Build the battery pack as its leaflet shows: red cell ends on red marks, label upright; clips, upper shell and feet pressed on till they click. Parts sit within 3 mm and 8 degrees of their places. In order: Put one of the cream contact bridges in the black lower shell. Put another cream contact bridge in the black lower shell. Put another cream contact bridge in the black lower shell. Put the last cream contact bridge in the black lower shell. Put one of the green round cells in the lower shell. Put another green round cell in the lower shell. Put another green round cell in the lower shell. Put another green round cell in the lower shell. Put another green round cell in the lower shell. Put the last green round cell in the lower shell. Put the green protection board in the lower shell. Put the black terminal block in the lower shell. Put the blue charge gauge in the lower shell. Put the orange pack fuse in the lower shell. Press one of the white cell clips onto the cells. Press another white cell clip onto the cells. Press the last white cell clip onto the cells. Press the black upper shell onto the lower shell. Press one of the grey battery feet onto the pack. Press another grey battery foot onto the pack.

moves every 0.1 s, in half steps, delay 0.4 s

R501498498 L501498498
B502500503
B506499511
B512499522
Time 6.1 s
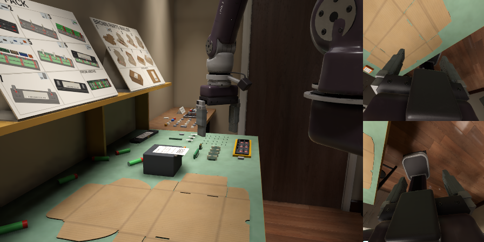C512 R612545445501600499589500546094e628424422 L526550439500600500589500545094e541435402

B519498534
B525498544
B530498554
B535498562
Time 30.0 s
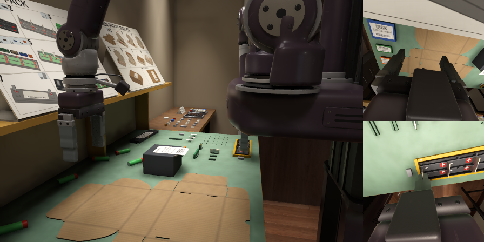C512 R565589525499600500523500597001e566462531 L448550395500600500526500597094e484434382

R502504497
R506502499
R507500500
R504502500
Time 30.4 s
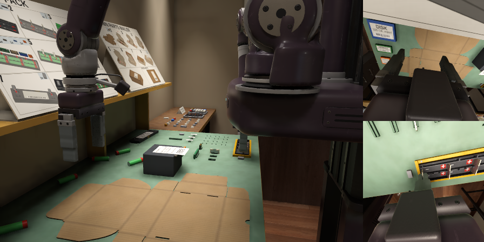C512 R564590525500600500523500597001e565463531 L448550395500600500526500597094e484434382

R501506498
R501510498
R499510497
hold
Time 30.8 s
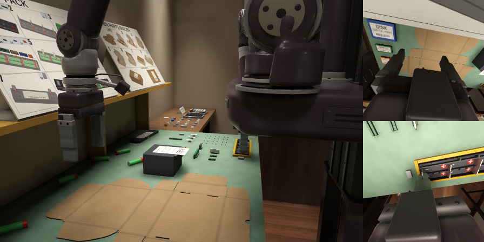C512 R565591525499600500523500597001e566464531 L448550395500600500526500597094e484434382

R501500498
R501498498
hold
R501498498500500500511
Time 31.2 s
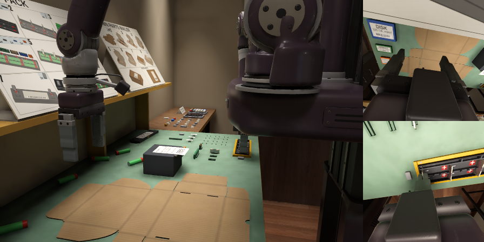C512 R565593525499600500523500597001e565466532 L448550395500600500526500597094e484434382

hold
hold
hold
R498494499
R487480501
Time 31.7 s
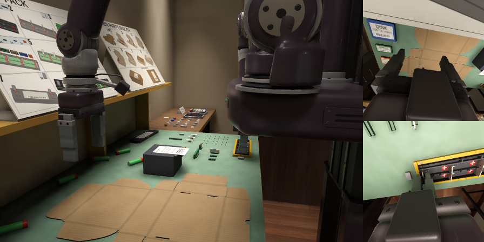C512 R565593525500600500524500597012e565466532 L448550395500600500526500597094e484434382

R471468505500500500517
R436470514
R407480526
R394492527
R403498525
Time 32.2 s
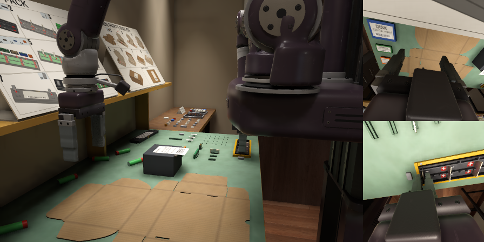C512 R563591526500600500524500597012e564464531 L449550395500600500526500597094e484434382

R430508517
R457514511
R482510503
R494502501
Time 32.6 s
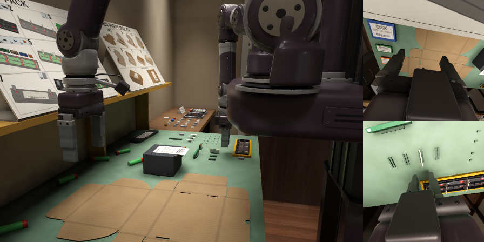C512 R545588531500600500523500597029e547460529 L448550395500600500526500597094e484434382

hold
hold
R504506498500500500494
R504516498
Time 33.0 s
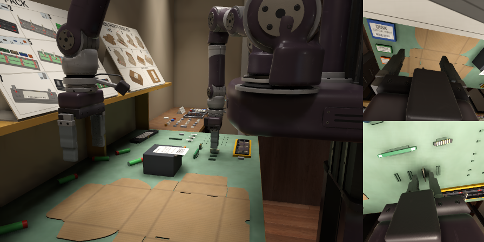C512 R536590533500600500524500597029e538463527 L448550395500600500526500597094e485434382

R503518499
R502514501
R503508499
hold
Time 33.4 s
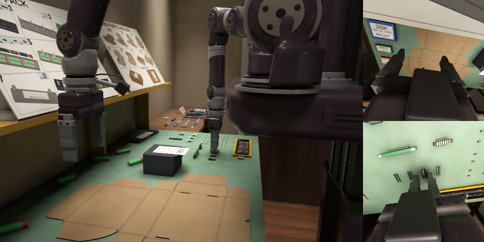C512 R537591533500600500524500597023e538463527 L448550395500600500526500597094e484434382

hold
R501496498500498500477
hold
hold
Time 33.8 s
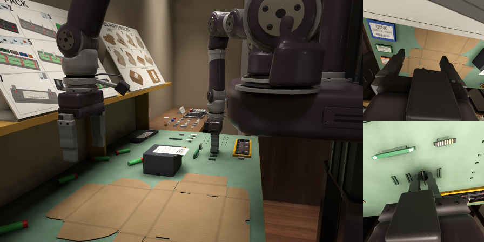C512 R537594533500600500524500597023e538467528 L448550395500600500526500597094e484434382

hold
hold
hold
hold
hold
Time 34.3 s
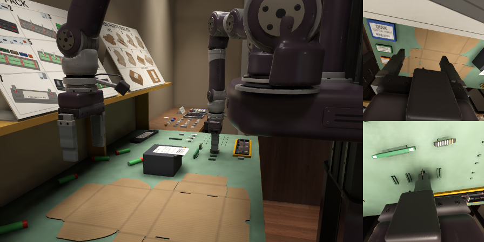C512 R537594533500600500523500597001e538467528 L448550395500600500526500597094e484434382

R501494498
R503476502
R512458510
R537456535
R562468559
R576482575
R580490580
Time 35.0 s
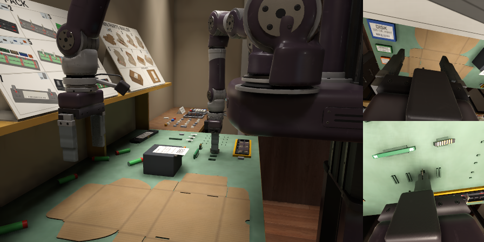C512 R537592533500600499523501597001e539465528 L448550395500600500526500597094e484434382

R580494580
R578494579
R579494577
R579496577503502499500
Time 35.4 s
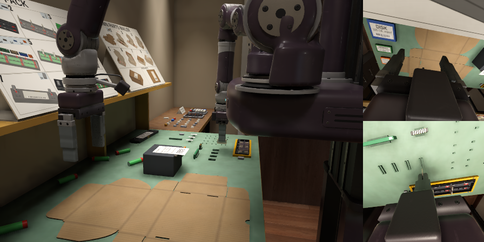C512 R547585544500600500523500597001e550460529 L448550395500600500526500597094e484434382

R575502572
R566510564
R546520544501500498500
R525526523
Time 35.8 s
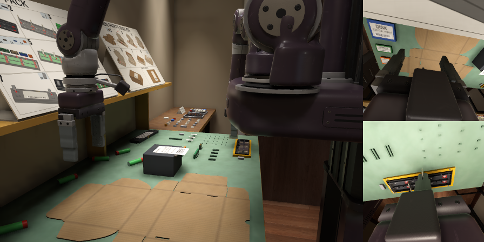C512 R563585561499600499523501597001e563464532 L448550395500600500526500597094e484434382

R511518509
hold
hold
hold
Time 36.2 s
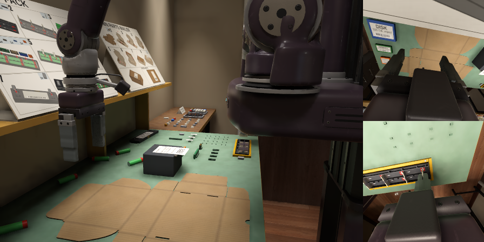C512 R576587574499600499523501597001e572473533 L449550395500600500526500597094e484434382

R501500498
R502502501
R502504501
R500504500
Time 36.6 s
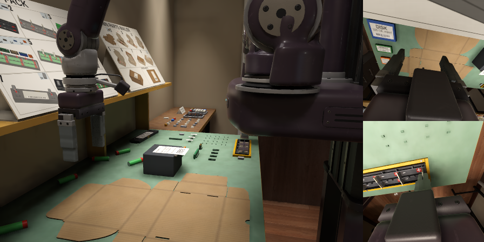C512 R577589576500600500523500597001e572477534 L448550395500600500526500597094e484434382

R502504497
R504502493
R504502493
R502504497
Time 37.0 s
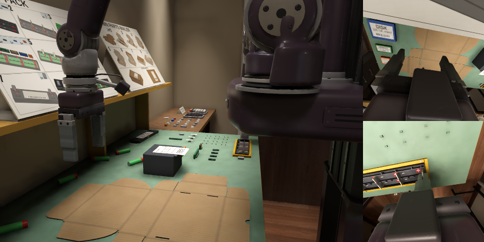C512 R577590576500600500523500597001e572478534 L448550395500600500526500597094e484434382

R501508498
R498510499
R498506499
hold
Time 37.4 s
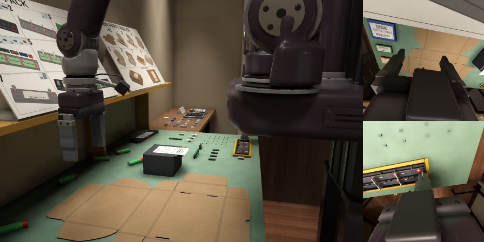C512 R578591576500600500523500597001e573478534 L448550395500600500526500597094e484434382

hold
R502498497500500500511
hold
hold
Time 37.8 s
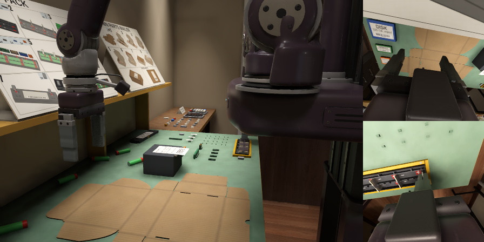C512 R577593576500600500523500597001e572480534 L448550395500600500526500597094e484434382

hold
hold
hold
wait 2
R499494497 L500498496
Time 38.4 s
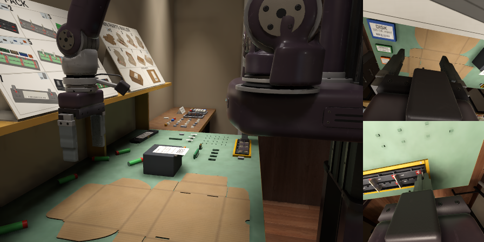C512 R577594576500600500523500597012e572480534 L448550395500600500526500597094e484434382

R494480491498496499500 L499492483
R481468481493494496540 L494486468
R455466459485486493540 L490482453
R430472438476478489540 L489480447
R418478428474472485538 L490482456
R416478427475472484500 L493486470
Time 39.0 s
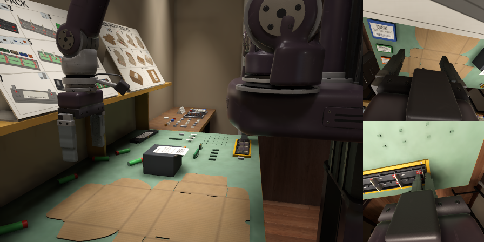C512 R577592575500600499522501597012e572479534 L448549394500600500526500597094e484434381

R417478425478472483500 L496492483
R417478425480472483500
R418478424484470480500
R417476423489468481500
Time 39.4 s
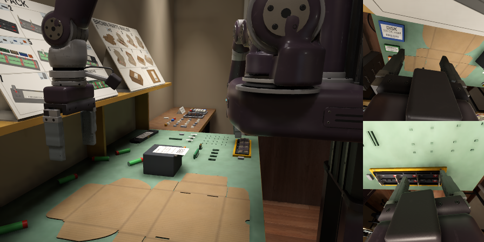C512 R565586565509599486509513599090e560472534 L446546385500600501526500597094e485431375

R418476421490468482500
R419476422492470483500
R419476422496468483500
R419476422501466487500
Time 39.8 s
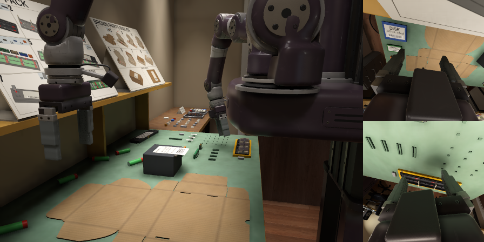C512 R547582550526594477492526596090e542468530 L445545383500600500526500597094e485431374

R419476422505466489500
R419476422506466490500
R420478420507466493500
R420478420509464497500
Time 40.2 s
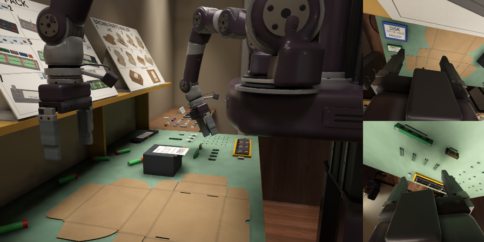C512 R531577534543588481474532591090e522464520 L445545383500600500526500597094e485431374

R422478419511462498500
R422480419512460500500
R422484419514458504500
R422486419514456504500
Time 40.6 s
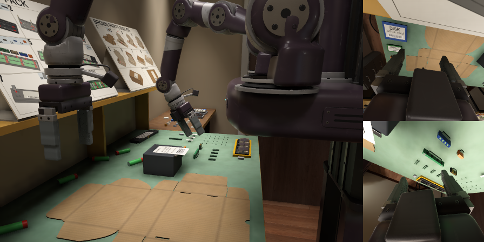C512 R514573519552585498454530584090e504459502 L445545383500600500526500597094e485431374

R423494417513452506500
R423502417513450506500
R423510417512448508500
R423514420511450509500
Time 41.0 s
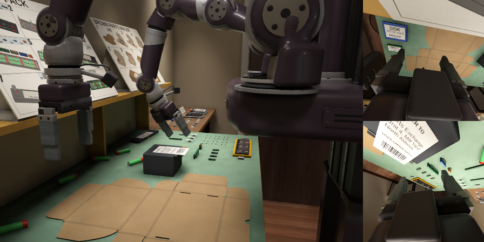C512 R498569503549584521432523570090e493456481 L445545383500600500526500597094e485431374

R421520423510454511500
R419524426510456514500
R417530433510454514500
R416536439512452515500
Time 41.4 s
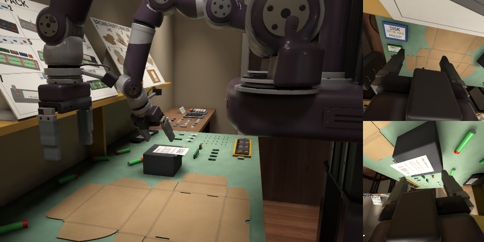C512 R482569486535583544411514543090e488457458 L445545383500600500526500597094e485431374

R411542445512446515500
R410544452513442513500
R407540457513438513500
R403534462514434511500
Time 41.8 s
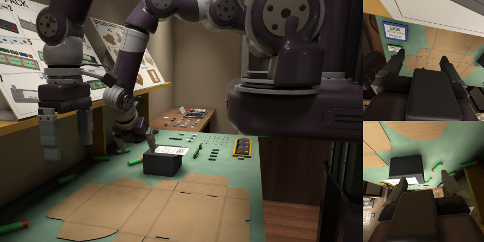C512 R465574471511580559401505513090e487465441 L445545383500600500526500597094e485431374

R400524464513432509500
R397514467512432508500
R400502471512436508500
R410498478511442505500
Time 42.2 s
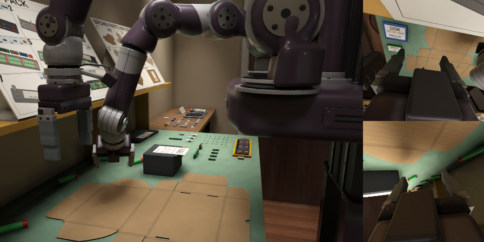C512 R446583460480574564404497473090e487478431 L445545383500600500526500597094e485431374

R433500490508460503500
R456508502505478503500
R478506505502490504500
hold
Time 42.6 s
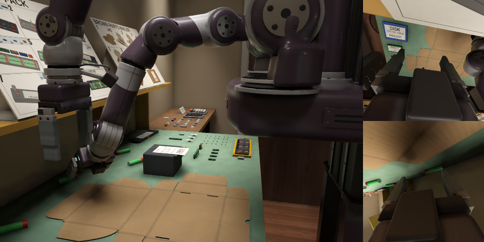C512 R425587453449567554426498433090e487487431 L445545383500600500526500597094e485431374

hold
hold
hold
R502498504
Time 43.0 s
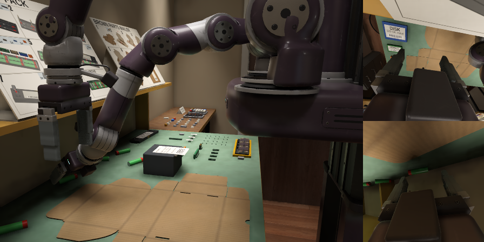C512 R414588452439564546440501420090e486492434 L445545383500600500526500597094e485431374

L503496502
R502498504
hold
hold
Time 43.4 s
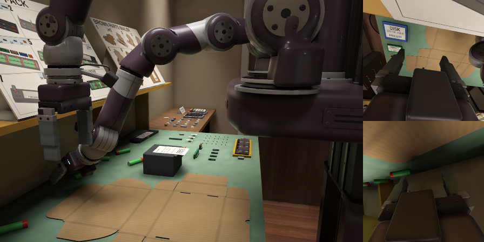C512 R414588452438564546441500419090e486492434 L445545383500600500526500597094e485431374

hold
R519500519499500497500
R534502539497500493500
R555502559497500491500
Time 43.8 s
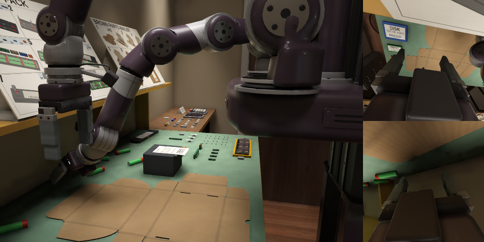C512 R414588453438564546441500419090e486492435 L445545383500600500526500597094e486431374

R567502574495500490500
R572498577490502489500
R564494570490502489500
R539494551493502493500
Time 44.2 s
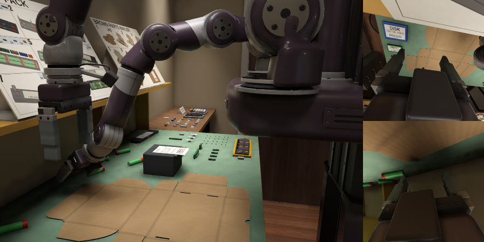C512 R419588458440566545441501419090e486489437 L445545383500600500526500597094e486431374

R514500533495502497500
R502502516
R501500506
hold
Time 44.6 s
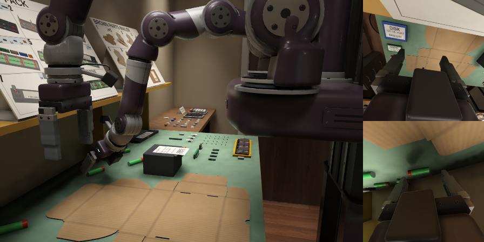C512 R432588472445573541441501419090e485480448 L445545383500600500526500597094e486431374

hold
hold
hold
hold
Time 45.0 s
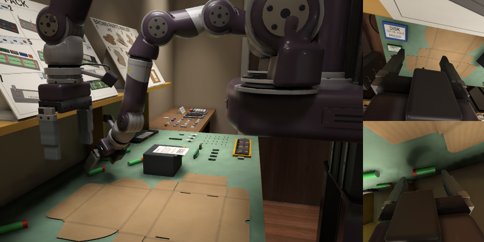C512 R432588475446574540440500420090e485479452 L445545383500600500526500597094e486431374

R501498498
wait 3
R495510504
R487522506500502500496
R484526511
